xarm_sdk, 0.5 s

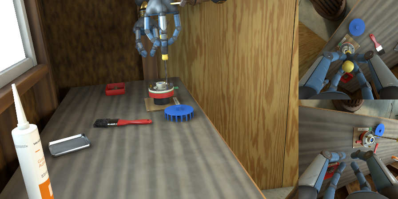R 632 -531 1145, 5 42 -90, 77 57 31, 30, tips 0 -25 179, 24 0 179, 0 25 179, -25 0 179. L 607 -273 1225, -1 1 -100, 16 99 1, 25, tips 0 22 177, 22 1 176, -3 -23 177, -21 2 176. Base. Camera 863 868 1383, -14 -94 -32, -98 18 -9
right.set_servo_cartesian([632.4, -531.0, 1145.0, 161.3, -17.3, 132.2])
right.set_gripper_position(130)
right.move_thumb(0.0, -24.9, 178.8)
right.move_index(24.5, 0.1, 178.8)
right.move_middle(0.4, 24.6, 179.0)
right.move_ring(-24.9, -0.1, 178.6)
left.set_servo_cartesian([607.5, -272.9, 1224.5, 179.7, -0.5, 170.6])
left.set_gripper_position(111)
left.move_thumb(0.0, 21.7, 177.1)
left.move_index(21.6, 0.6, 176.4)
left.move_middle(-3.5, -23.3, 177.0)
left.move_ring(-21.2, 2.4, 176.2)
base.move(0.0, 0.0, 0.0)

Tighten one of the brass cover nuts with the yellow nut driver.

right.set_servo_cartesian([632.3, -531.1, 1145.0, 161.3, -17.3, 132.2])
right.set_gripper_position(131)
right.move_thumb(0.0, -24.3, 178.8)
right.move_index(24.1, 0.1, 178.8)
right.move_middle(0.4, 24.2, 179.0)
right.move_ring(-24.5, -0.1, 178.5)
left.set_servo_cartesian([607.3, -273.1, 1224.5, 179.7, -0.5, 169.5])
left.set_gripper_position(123)
left.move_thumb(0.0, 22.9, 177.0)
left.move_index(23.6, 0.8, 176.9)
left.move_middle(-3.0, -25.3, 177.2)
left.move_ring(-23.0, 1.9, 176.7)
base.move(-0.1, 0.1, 0.0)
